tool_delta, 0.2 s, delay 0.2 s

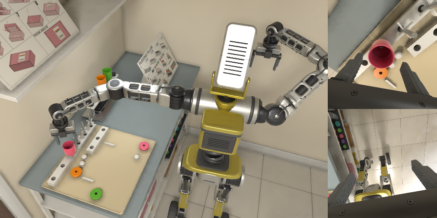R 532 835 1187, 0 100 0, 97 0 -23, 110. L -468 1102 889, 0 100 0, 97 0 23, 74. Base. Camera 1250, 1 70 72, 100 -2 0

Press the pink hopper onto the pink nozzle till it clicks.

R500500500 L500498548 B500500500
